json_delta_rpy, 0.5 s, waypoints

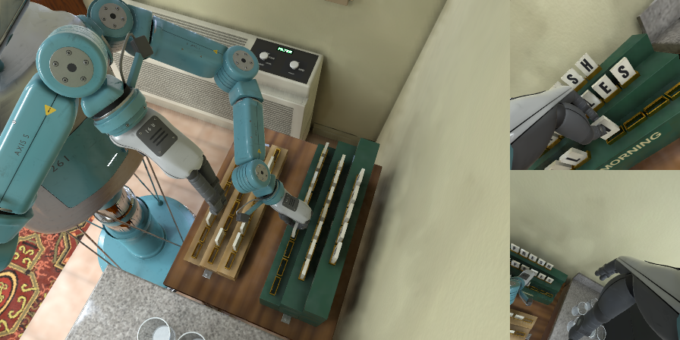R 466 38 636, 0 0 -100, 100 0 0, 96, tips 15 -12 123, 21 106 124, 4 106 125. L 574 229 168, 12 4 -99, -94 -32 -12, 0, tips 15 -36 124, 17 -54 125, 7 -45 63. Base. Camera 699 -92 1148, -28 35 -89, 80 60 -2

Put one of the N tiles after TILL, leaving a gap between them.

{"left": {"position": {"x": -0.6, "y": -0.2, "z": -12.0}, "thumb": {"thumb_x": 0.9, "thumb_y": -9.8, "thumb_z": -3.4}, "index": {"index_x": 1.6, "index_y": 9.8, "index_z": -3.8}, "middle": {"middle_x": 0.0, "middle_y": 0.0, "middle_z": -0.1}}, "base": {"forward": -0.1, "left": -0.1, "turn_left": 0.0}}
